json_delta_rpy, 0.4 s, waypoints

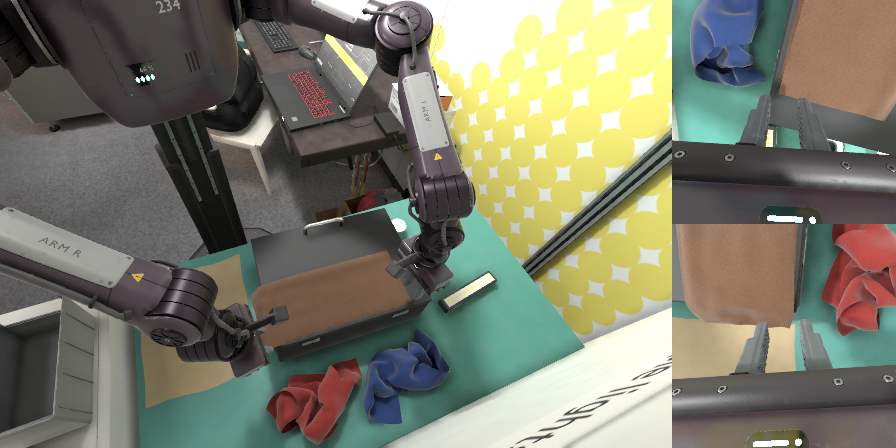R 552 -62 182, -8 30 -95, 99 -10 -11, 30. L 625 266 185, 8 -4 -100, -99 10 -8, 26. Base. Camera 764 -74 848, -46 35 -82, 55 83 6

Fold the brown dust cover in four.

{"right": {"position": {"x": -22.3, "y": -22.8, "z": 5.4}, "rotation": {"roll": 2.7, "pitch": -16.3, "yaw": 21.8}}, "left": {"position": {"x": -19.7, "y": 7.2, "z": 16.2}, "rotation": {"roll": 0.2, "pitch": 1.9, "yaw": 24.5}}, "base": {"forward": -0.1, "left": -0.1, "turn_left": 0.0}}
